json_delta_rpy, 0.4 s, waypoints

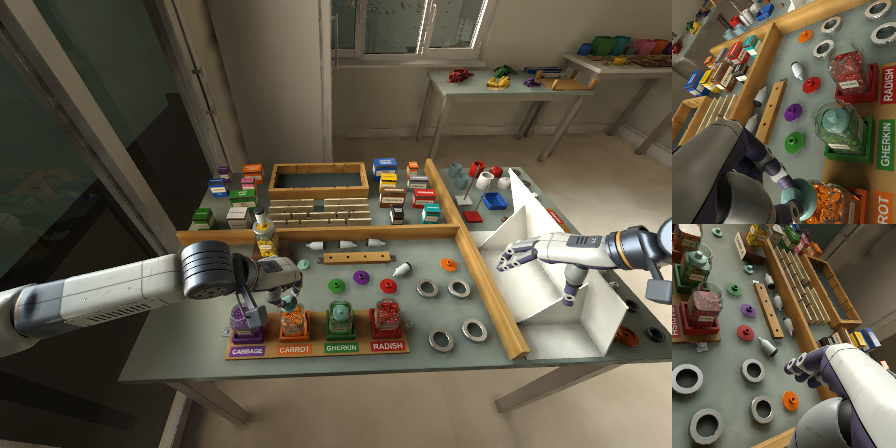R 400 -400 243, 0 0 -100, 71 71 0, 96, tips 15 -12 123, 21 106 124, 4 106 125, -13 107 122, -28 104 102. L 424 90 164, 0 0 -100, -64 77 0, 2, tips 15 -34 124, 16 -58 125, 7 -45 63, -10 -42 56, -22 -42 51. Base. Camera 130 -3 699, 70 -3 -72, -4 -100 0

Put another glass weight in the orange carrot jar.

{"right": {"position": {"x": 0.3, "y": 0.2, "z": 0.0}, "thumb": {"thumb_x": -0.1, "thumb_y": 0.1, "thumb_z": 0.0}, "ring": {"ring_x": 0.0, "ring_y": -0.1, "ring_z": 0.0}}, "left": {"position": {"x": -0.3, "y": -0.1, "z": -33.8}, "grip": 0.00, "thumb": {"thumb_x": 2.0, "thumb_y": -16.7, "thumb_z": -6.1}, "index": {"index_x": 2.6, "index_y": 15.9, "index_z": -5.5}, "middle": {"middle_x": 0.0, "middle_y": 0.0, "middle_z": -0.1}, "ring": {"ring_x": -0.2, "ring_y": -0.2, "ring_z": -0.3}, "little": {"little_x": 0.4, "little_y": 0.2, "little_z": 0.2}}, "base": {"forward": 0.0, "left": 0.1, "turn_left": 0.0}}
